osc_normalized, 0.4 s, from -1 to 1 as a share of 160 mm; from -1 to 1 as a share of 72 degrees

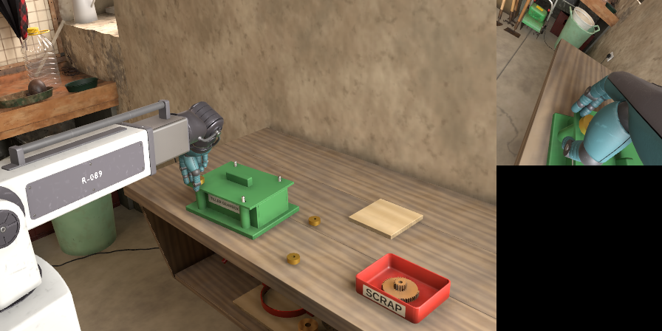R 661 144 103, 0 0 -100, 48 88 0, 37, tips 15 22 122, 24 73 123, 7 75 123, -8 31 78, -18 32 70. Base. Camera -258 -791 743, 70 57 -42, 60 -79 -7

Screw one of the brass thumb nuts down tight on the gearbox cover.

[0.131, 0.013, -0.001, 0.000, 0.000, 0.000, 0.20, 0.000, 0.000, 0.000, 0.000, 0.000, 0.000, -0.002, -0.016, -0.004, 0.000, 0.000, 0.000, 0.000, 0.000, 0.000, 0.000, 0.000, 0.000]
